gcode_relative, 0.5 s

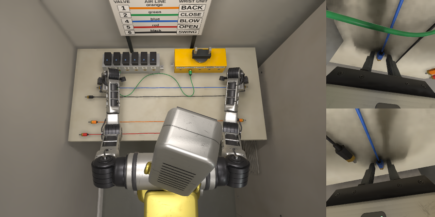R 505 -437 836, -1 -51 -86, 100 -2 0, 34. L 503 379 836, -1 50 -86, -100 -2 0, 34. Base. Camera 76 23 2001, 25 0 -97, 0 -100 0

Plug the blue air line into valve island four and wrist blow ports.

T1 G91 G1 X-0.2 Y-0.6 Z-0.1 A0.0 B0.0 C0.0 S0.0
T2 G91 G1 X0.8 Y-0.1 Z-0.5 A0.0 B0.0 C0.0 S0.0
